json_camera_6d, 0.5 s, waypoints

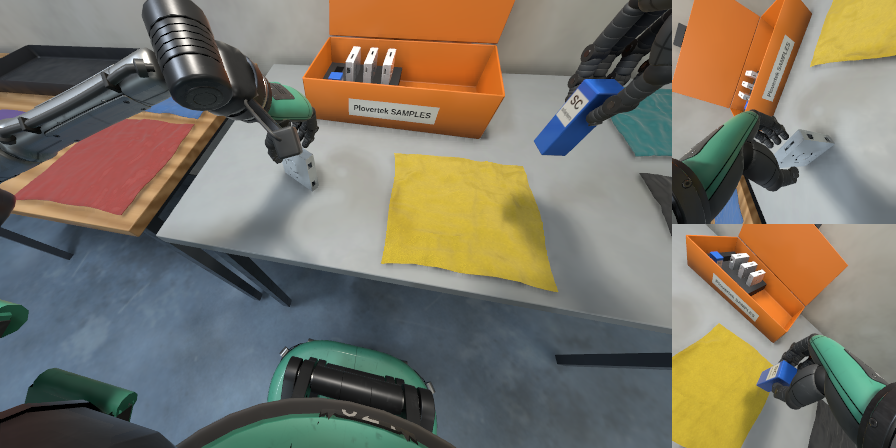R 282 -133 245, 6 52 85, 12 -85 51, 25, tips 15 29 124, 21 69 125, 4 70 125, -13 64 121, -28 66 109. L -81 -139 411, -19 32 93, -67 65 -36, 45, tips 14 -16 124, 21 -77 125, 4 -77 125, -12 -77 122, -28 -79 109. Base. Head 12 44. Camera 360, -6 -51 -86
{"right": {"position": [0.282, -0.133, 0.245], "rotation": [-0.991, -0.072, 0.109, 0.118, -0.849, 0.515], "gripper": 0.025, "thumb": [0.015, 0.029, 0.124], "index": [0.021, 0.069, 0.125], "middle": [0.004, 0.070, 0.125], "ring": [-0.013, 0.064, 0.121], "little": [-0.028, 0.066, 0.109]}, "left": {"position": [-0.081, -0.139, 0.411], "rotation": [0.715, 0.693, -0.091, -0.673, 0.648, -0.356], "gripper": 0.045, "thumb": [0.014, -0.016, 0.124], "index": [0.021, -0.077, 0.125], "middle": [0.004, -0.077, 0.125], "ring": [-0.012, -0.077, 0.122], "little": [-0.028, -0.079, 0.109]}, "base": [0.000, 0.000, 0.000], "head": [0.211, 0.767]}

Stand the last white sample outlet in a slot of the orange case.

{"right": {"position": [0.282, -0.133, 0.245], "rotation": [-0.992, -0.063, 0.106, 0.109, -0.850, 0.515], "gripper": 0.011, "thumb": [0.016, 0.042, 0.120], "index": [0.020, 0.060, 0.123], "middle": [0.004, 0.064, 0.124], "ring": [-0.013, 0.064, 0.121], "little": [-0.028, 0.066, 0.109]}, "left": {"position": [-0.081, -0.135, 0.416], "rotation": [0.723, 0.684, -0.100, -0.668, 0.653, -0.357], "gripper": 0.041, "thumb": [0.015, -0.019, 0.124], "index": [0.021, -0.075, 0.125], "middle": [0.004, -0.075, 0.125], "ring": [-0.012, -0.074, 0.122], "little": [-0.028, -0.076, 0.109]}, "base": [0.000, 0.000, 0.000], "head": [0.211, 0.762]}
